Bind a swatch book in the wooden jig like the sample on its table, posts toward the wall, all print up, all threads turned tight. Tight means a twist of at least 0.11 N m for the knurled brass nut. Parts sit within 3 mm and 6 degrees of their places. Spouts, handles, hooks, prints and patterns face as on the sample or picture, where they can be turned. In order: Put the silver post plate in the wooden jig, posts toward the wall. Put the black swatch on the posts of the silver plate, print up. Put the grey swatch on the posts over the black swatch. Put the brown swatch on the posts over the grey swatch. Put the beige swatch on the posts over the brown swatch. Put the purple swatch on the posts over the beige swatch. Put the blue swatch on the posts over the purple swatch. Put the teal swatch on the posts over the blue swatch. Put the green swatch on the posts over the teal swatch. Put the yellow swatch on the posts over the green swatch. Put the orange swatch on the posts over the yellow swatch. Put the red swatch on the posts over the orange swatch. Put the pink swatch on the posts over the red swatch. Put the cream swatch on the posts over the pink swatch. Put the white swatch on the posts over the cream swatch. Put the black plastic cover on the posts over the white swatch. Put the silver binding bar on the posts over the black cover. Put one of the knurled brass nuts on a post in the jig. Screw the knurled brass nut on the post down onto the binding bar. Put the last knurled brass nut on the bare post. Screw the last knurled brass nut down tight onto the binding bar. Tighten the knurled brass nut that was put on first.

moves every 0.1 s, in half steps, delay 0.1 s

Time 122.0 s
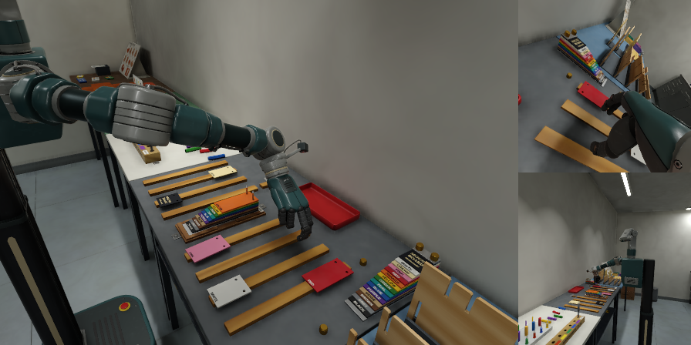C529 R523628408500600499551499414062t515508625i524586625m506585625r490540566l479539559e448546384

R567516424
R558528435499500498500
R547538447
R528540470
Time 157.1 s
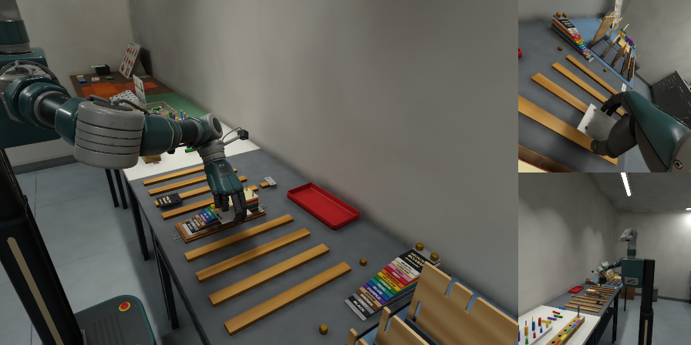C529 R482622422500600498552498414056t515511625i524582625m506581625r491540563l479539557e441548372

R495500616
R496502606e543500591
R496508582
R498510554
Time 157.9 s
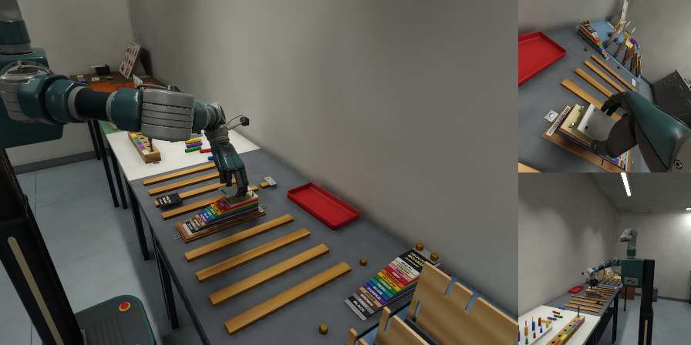C529 R482625453500600498552498414056t515511625i524582625m506581625r491540563l479539557e454550399

hold
R497498502
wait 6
R510502508
R520504516500498500500
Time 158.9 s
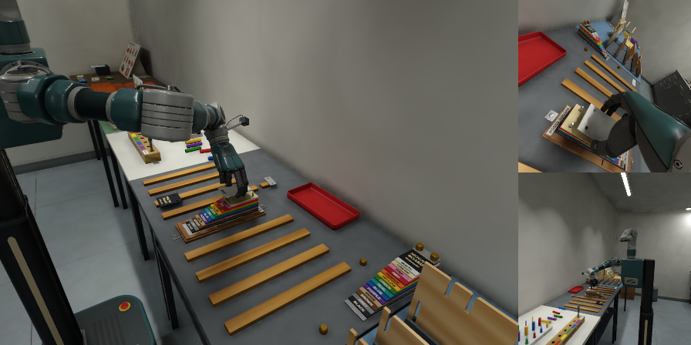C529 R482625453500600498552498414056t515511625i524582625m506581625r491540563l479539557e454550399

R522506519
R517506515500498500500
R507506507
R501506502
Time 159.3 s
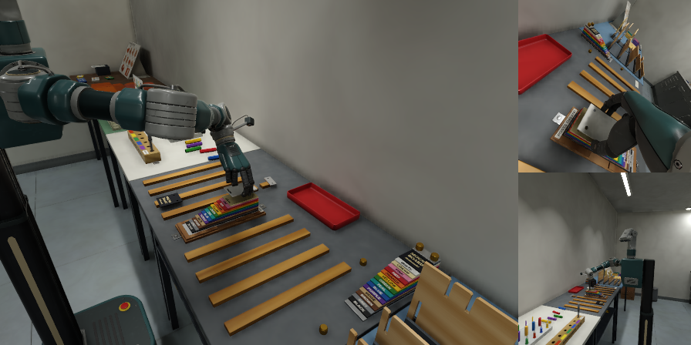C529 R486626456500600498553498415056t515511625i524582625m506581625r491540563l479539557e455551402

R497508499
R498510501
R497518502
R497524502t500502500m500499500
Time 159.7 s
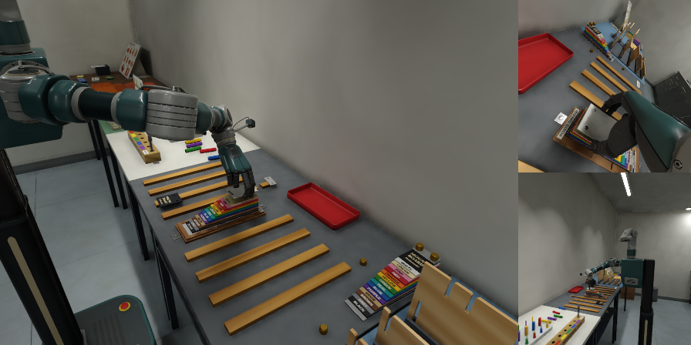C529 R486627456500600498553498415056t515511625i524582625m506581625r491540563l479539557e455551403

R497518499t500501500
R497506499t500499500i500501500m500501500
Rt500498500i500502500m500502500
Rt500498500i500503500m500502500
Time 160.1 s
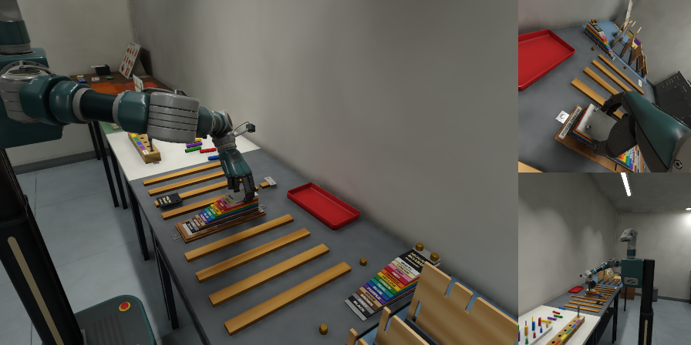C529 R487631456500600498553498415057t515510625i524582625m506582625r491540563l479539557e456553404

Rt500498500m500502500
Rt500499500i500502500m500502500r500500501l500500501
Rm500502500r500500502
Rl500500502
hold
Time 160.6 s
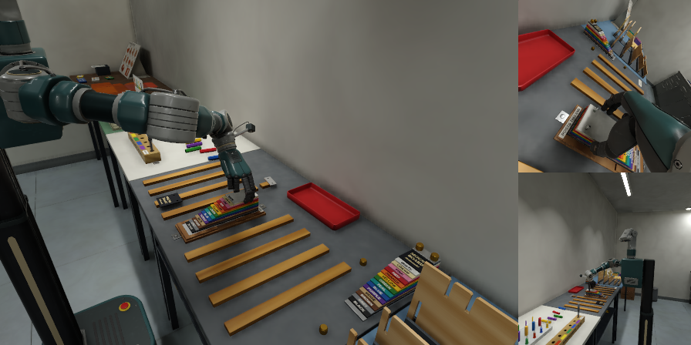C529 R486631456500600498553498415062t515508625i524585625m506585625r491540565l479539559e456553404

hold
R494480502
R485462503
R454458511
R419468520r500500501
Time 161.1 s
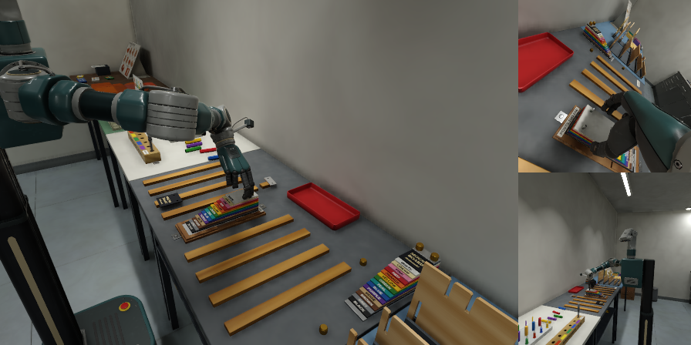C529 R485627456500600498553498415062t515508625i524585625m506585625r491540565l479539559e455552403

R393482527500502500500e507478524
R386492530
R383500529500504500500
R383504529
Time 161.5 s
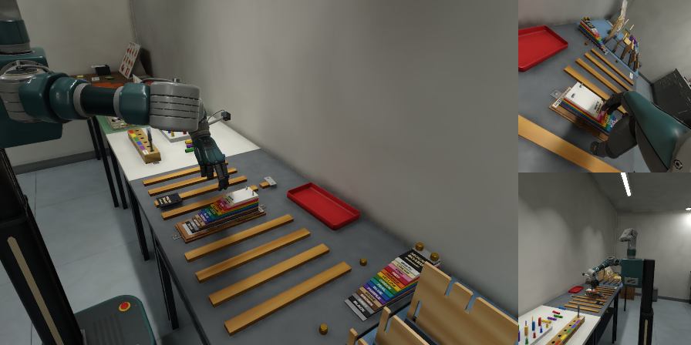C529 R464623461501600498552498415062t515508625i524585625m506585625r491540566l479539560e456548407

R385508528499504503500
R386512527499504503500
R391522527
R398532524500504500500
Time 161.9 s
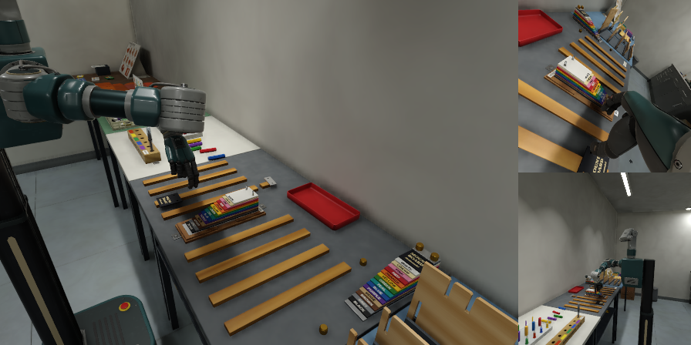C529 R442625467500600498550498413062t515508625i524585625m506585625r491540566l479539560e458553417

R415548520e498440616
R435560514e494430614
R468548509
R482538502
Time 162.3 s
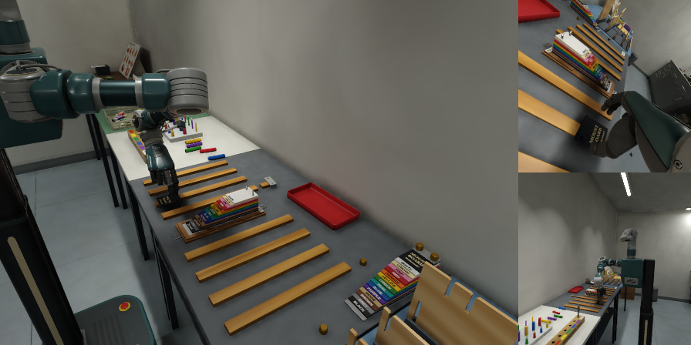C529 R426635471501600498549498413062t515508625i524585625m506585625r491540566l479539560e457549438

R498520497
hold
hold
R498498504
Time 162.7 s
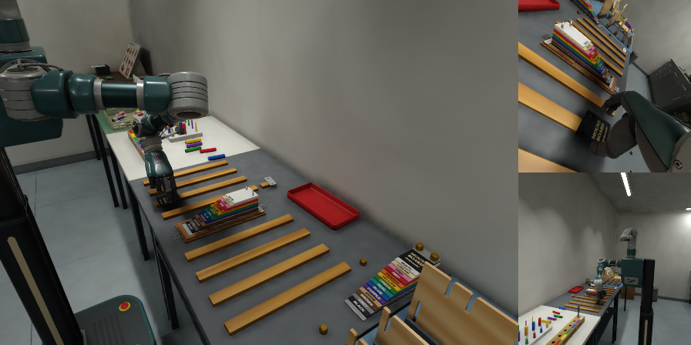C529 R426639470501600498549498413062t515508625i524585625m506585625r491540566l479539560e456552440

hold
hold
hold
R498512501
R497526502
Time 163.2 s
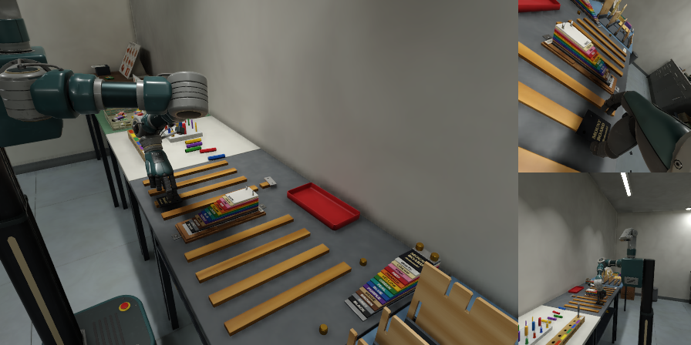C529 R426639470501600498549498413062t515508625i524585625m506585625r491540566l479539560e456552440

R497530502
R497524502
R498514501
hold
